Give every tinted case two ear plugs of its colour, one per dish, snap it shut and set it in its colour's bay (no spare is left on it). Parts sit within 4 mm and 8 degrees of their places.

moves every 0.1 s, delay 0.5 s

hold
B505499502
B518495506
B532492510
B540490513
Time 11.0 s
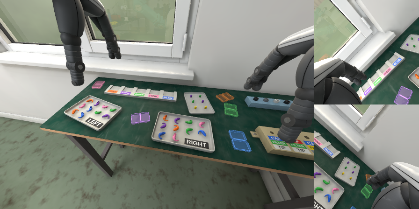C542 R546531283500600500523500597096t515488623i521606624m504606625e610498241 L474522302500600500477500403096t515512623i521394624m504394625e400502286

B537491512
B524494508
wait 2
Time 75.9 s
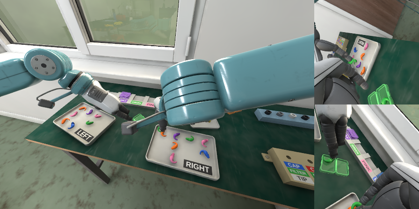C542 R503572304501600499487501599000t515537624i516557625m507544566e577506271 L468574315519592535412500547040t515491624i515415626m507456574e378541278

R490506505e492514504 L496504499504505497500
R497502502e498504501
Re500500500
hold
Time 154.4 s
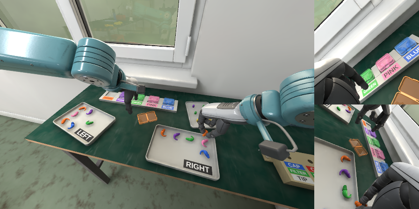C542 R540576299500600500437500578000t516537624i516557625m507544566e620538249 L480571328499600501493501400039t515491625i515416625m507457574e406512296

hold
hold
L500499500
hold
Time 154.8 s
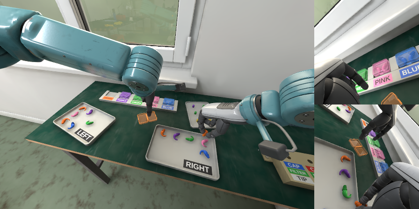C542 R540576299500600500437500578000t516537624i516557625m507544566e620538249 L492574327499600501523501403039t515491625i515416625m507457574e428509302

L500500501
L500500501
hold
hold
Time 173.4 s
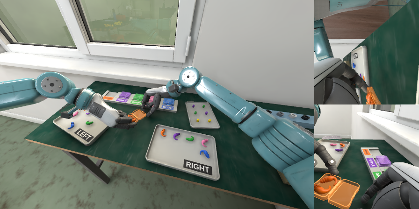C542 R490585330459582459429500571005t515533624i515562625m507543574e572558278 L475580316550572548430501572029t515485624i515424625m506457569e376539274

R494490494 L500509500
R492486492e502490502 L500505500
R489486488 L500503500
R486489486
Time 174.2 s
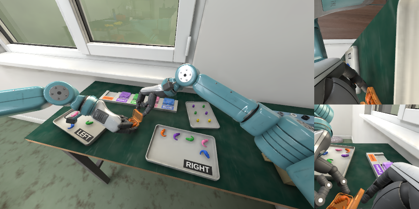C542 R485580325459582460430500571005t515533624i515562625m507543574e573556279 L475587316550572548430501572030t515485624i515424625m506456566e376541275

R494506494
Rt500499500 L500500500
hold
hold
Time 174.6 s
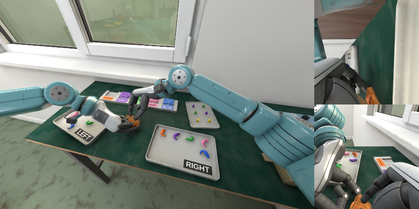C542 R479578320459582460429500571005t515533624i515562625m507543574e572555279 L475587316550572548430501572030t514485624i515424625m506456566e376541275

R500505500
R498510499
R497512498
R497515497
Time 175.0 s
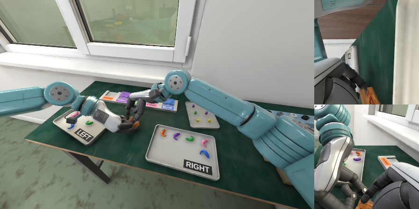C542 R476580317459582459429500571005t515533624i515562625m507543574e572556279 L475587316550572548430501572030t514485624i515424625m506456566e376541275

R498515497i500501500
Rt497504499i500498499m500500499
Rt498508498i501494498m500500497
Rt498512497i501489497
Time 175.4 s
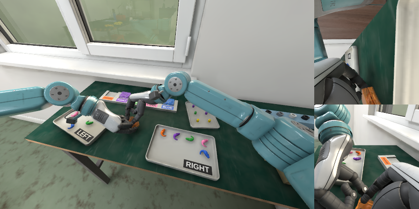C542 R476582317459582460430499571005t517532624i515561625m507543574e571557279 L475587316550572548430501572030t515485624i515424625m506456566e376541275

Rt498513495i502488496m500500497
Rt497508497i501493498m500500497 L500497501
Rt496503499i500498500m500500497 L500494501
Rt496501500i499501501m500500497 L500493501
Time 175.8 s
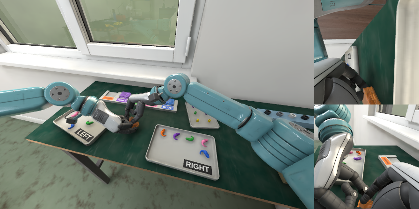C542 R475583317458581460430498571003t518533624i516559624m507543574e571558279 L475587316550572548430501572030t515485624i515424625m506456566e376541275

R501507500t496499501i499503502m500500497 L500494501t498493499m500500499
R504495502t496497501i499505502m500500497 L500496501500500500500
R507482504t496496501i499506502m500501498
R512474499501500499500t497496501i499505502m500501500
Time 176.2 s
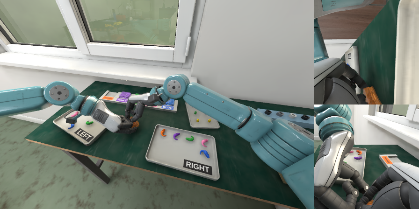C542 R475583317458581460430499571000t520541621i518551622m507543569e571558279 L475586316550572548430501572030t515485624i515424625m506456566e376541275

R519475491t499494502i499507502m499500508e521484498
R531479484502500498500i499505501
R542482478503500497500 L500498500t501494500
R549484473503500497500m500500502 L497488504500499500500
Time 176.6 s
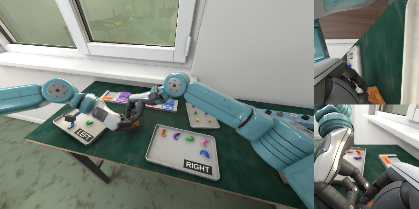C542 R476581317459582459429500571000t517539623i517554623m507543566e571557279 L475584316550572548430501572030t514484624i515424625m506456565e376541275

R554486471503500497500m500500502 L493478510500496500500
R556488470502499496500m500500501e550493471 L485475522500492501500
R557489469502499496500e548492466 L478477533500489501500
R557490469503499496500e545494462 L471483543500485500500
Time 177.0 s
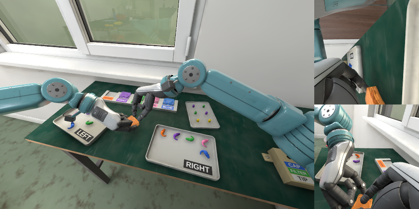C542 R487571313461584462430499571004t515533624i516561625m506543572e580551278 L475584316550572548430501572030t513484624i515424625m506456565e376541275

R557491469503499496500e542495457 L468489548500483500500
R557492470502499496500e539495453 L467496550500482500500
R556492470503499496500 L467500550500482500500
R554493471503500496500 L468505548500483500500
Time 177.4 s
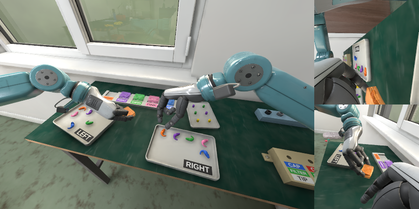C542 R510565300465587466430499571005t515532625i515562625m506543574e601549268 L470575323546572552425500566030t514485624i515424625m506456565e376539274

R551494472502500497500 L470509545501484500500
R543495477501499497500 L477513535501487501500e504499506
R532497483501499497500 L484514524501491501500
R517498491 L492509513
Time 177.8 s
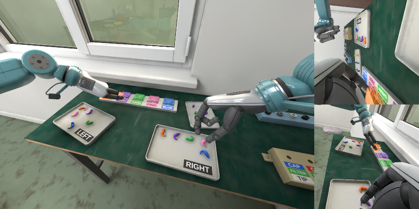C542 R534562287470591471430499571005t515532625i515562625m506543574e619546249 L456571344532572561411501545030t514485624i515424625m506456565e375538273

L497505504500498500500
R501500500 Lt501493499
hold
hold
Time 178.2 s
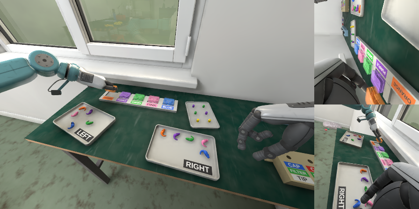C542 R554559277474593475430500571005t515532625i515562625m506543574e630544227 L444575361519572566403501526030t514485624i515424625m506456565e377539276

hold
L500510500
L500519500
L500517498
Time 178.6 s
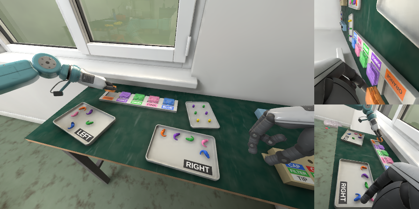C542 R557559275475593475430500571005t515532625i515562625m506543574e631544222 L443577363517572567403501523030t514484624i515424625m506456565e378539277

L499508496t501495500i500505500
L499503497t500498500i500502500
Lt500501500i500499500
Lt500501500
Lt500502500i500498500
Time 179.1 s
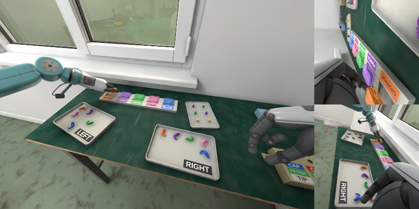C542 R557559275475593475430500571005t515532625i515562625m506543574e631544222 L443581363517572567403501523030t514484624i515424625m506456565e378540277

Lt500503500i500498500
Lt500505500i500494500m500500501
Lm500501505
Lt501503500m500500506
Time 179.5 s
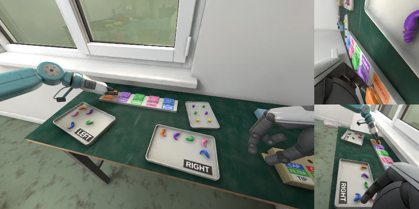C542 R557559275475593475430500571005t515532625i515562625m506543574e631544223 L443584362517572567403501523030t514485624i515423626m506456565e377541276

Lt501501500m500500506
L500499499m500500504
L500493499
L500486499
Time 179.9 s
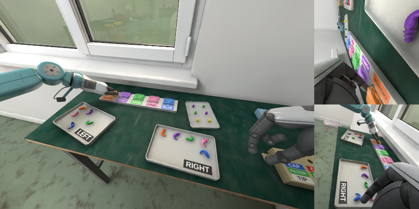C542 R557559275475593475430500571005t515532625i515562625m506543574e631544223 L443584362517572567403501523036t514488624i515419626m506456565e377541276

L499480496499500500500m500500501
L498476491497500501500
L496472482493500502500
L494469474489500503500
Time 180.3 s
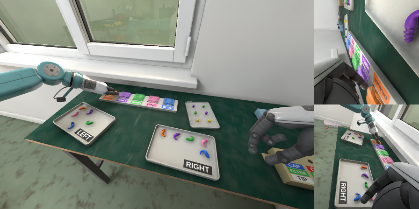C542 R557559275475593475430500571005t515532625i515562625m506543574e631544222 L443583362517572567403501523040t515491624i515416626m506456573e377540276

L492469468486500503500
L492472467485500504500
L493478471487500504500
L495485477490500503500
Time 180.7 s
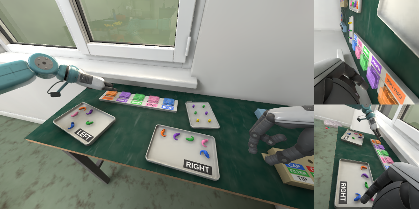C542 R557559275475593475430500571005t515532625i515562625m506543574e631544222 L442576360516574566403501523040t515491624i515416626m506457574e377539275

L497492487
L499497496498500500500
hold
hold
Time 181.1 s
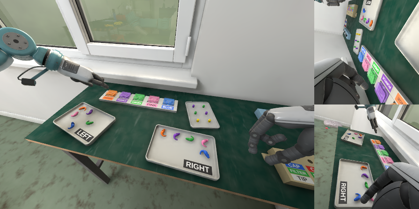C542 R557559275475593475430500571005t515532625i515562625m506543574e631544223 L439563347512585551403500523040t515491624i515416626m506457574e375536272

hold
hold
L501501500
hold
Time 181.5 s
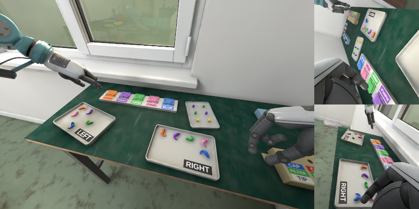C542 R557559275475593475430500571005t515532625i515562625m506543574e631544223 L437559340510589544403500523040t515491624i515416626m506457574e374535271

hold
hold
hold
hold
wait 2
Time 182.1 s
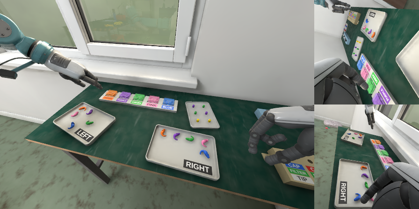C542 R557559275475593475430500571005t515532625i515562625m506543574e631544222 L438559340510590543403500523040t515491624i515416626m506457574e374535271

hold
hold
hold
hold
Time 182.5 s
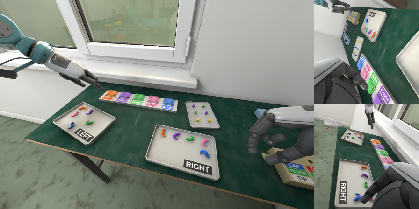C542 R557559275475593475430500571005t515532625i515562625m506543574e631544222 L438559340510590543403500523040t515491624i515416626m506457574e374535271

hold
hold
hold
hold
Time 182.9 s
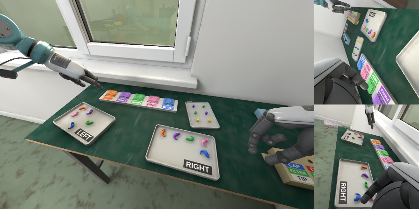C542 R557559275475593475430500571005t515532625i515562625m506543574e631544222 L438559340510590543403500523040t515491624i515416626m506457574e374535271

done
